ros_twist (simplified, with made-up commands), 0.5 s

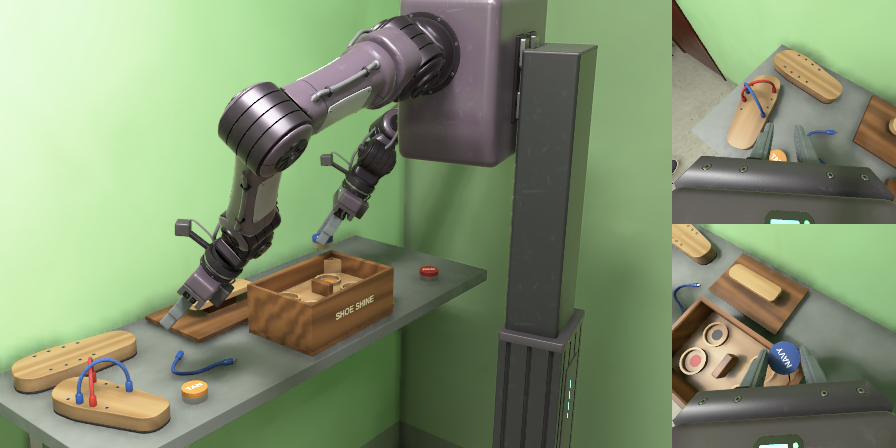R 410 -136 157, 49 25 -83, 46 -89 0, 44. L 433 348 151, 63 22 -75, 32 -95 0, 29. Base. Camera -423 1340 729, 45 -84 -31, -88 -48 0

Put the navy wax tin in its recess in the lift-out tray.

right_twist: {linear: {x: -0.165, y: 0.082, z: -0.030}, angular: {x: 0.00, y: -0.01, z: -0.64}}
right_gripper: {position: 0.034}
left_twist: {linear: {x: 0.000, y: 0.000, z: 0.000}, angular: {x: 0.00, y: 0.00, z: 0.00}}
left_gripper: {position: 0.029}
cmd_vel: {linear: {x: 0.000, y: 0.000}, angular: {z: 0.000}}
